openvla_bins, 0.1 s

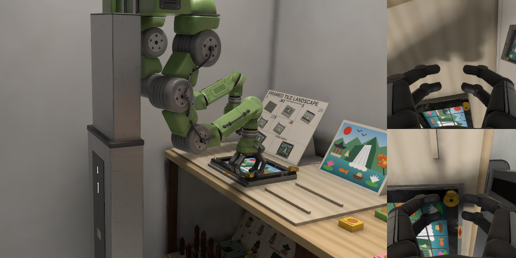R 200 173 1660, -3 97 22, -89 8 -45, 38, tips 19 -27 131, 18 27 131, -18 26 130, -18 -26 130. L 182 28 2067, -3 97 22, 97 -2 22, 38, tips 19 27 131, 18 -27 131, -18 -26 130, -18 27 130. Base. Camera 581, 3 -97 -22

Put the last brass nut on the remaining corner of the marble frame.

132 120 124 128 128 128 77 128 128 128 128 128 128 128 128 128 128 128 128 137 130 120 125 112 123 77 128 128 128 128 128 128 128 128 128 128 128 128 128 128 128
